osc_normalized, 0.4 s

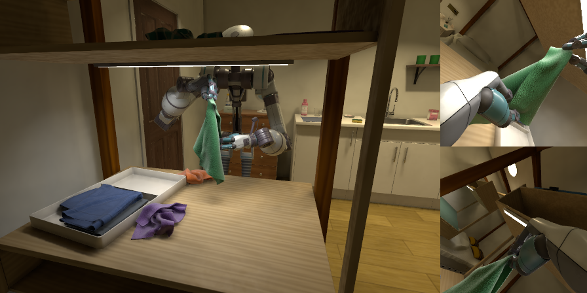R 798 52 1297, 70 44 -57, 21 63 75, 0, tips 20 45 152, 30 64 155, 6 63 155. L 746 51 1083, 5 -99 -11, -100 -5 1, 0, tips 21 -44 154, 31 -62 155, 6 -62 154. Base. Camera 1846 365 1383, -93 -25 -27, -25 97 0

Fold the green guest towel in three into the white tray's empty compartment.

[-0.044, -0.091, -0.019, -0.053, 0.183, -0.305, 1.00, 0.000, 0.000, 0.000, 0.000, 0.000, 0.000, 0.000, 0.000, 0.000, -0.017, 0.197, 0.147, 0.335, 0.003, -0.019, 1.00, 0.000, 0.000, 0.000, 0.000, 0.000, 0.000, 0.000, 0.000, 0.000, 0.000, 0.000, 0.000]
